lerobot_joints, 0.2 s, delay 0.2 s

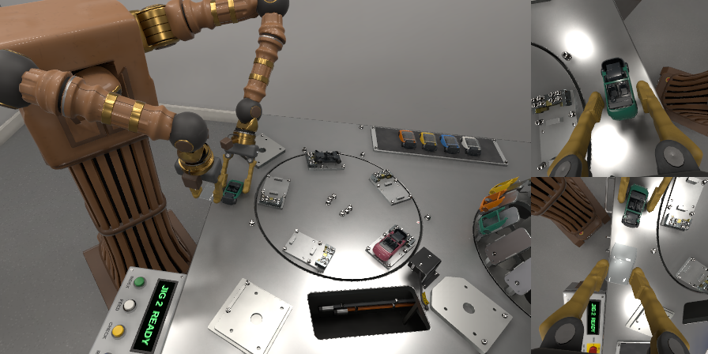R joints 112 -13 51 56 -33 -67 -78, 500 106 134, -12 16 -98, 81 59 0, 35. L joints 121 55 21 123 -136 -8 42, 423 229 19, 37 -50 -79, -80 -60 0, 53. Torso joints 420. Camera 1003 -131 726, -55 45 -70, 60 80 3
{"right_j1.pos": 112.0, "right_j2.pos": -12.9, "right_j3.pos": 50.6, "right_j4.pos": 55.8, "right_j5.pos": -33.4, "right_j6.pos": -67.0, "right_j7.pos": -77.9, "right_grip.pos": 35, "left_j1.pos": 120.9, "left_j2.pos": 55.0, "left_j3.pos": 20.5, "left_j4.pos": 122.5, "left_j5.pos": -136.3, "left_j6.pos": -7.9, "left_j7.pos": 42.3, "left_grip.pos": 53, "t1.pos": 420.4}

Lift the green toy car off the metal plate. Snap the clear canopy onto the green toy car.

{"right_j1.pos": 112.0, "right_j2.pos": -13.0, "right_j3.pos": 50.6, "right_j4.pos": 55.6, "right_j5.pos": -33.4, "right_j6.pos": -67.0, "right_j7.pos": -78.0, "right_grip.pos": 29, "left_j1.pos": 120.9, "left_j2.pos": 53.4, "left_j3.pos": 20.0, "left_j4.pos": 121.8, "left_j5.pos": -135.9, "left_j6.pos": -6.4, "left_j7.pos": 41.9, "left_grip.pos": 20, "t1.pos": 420.3}
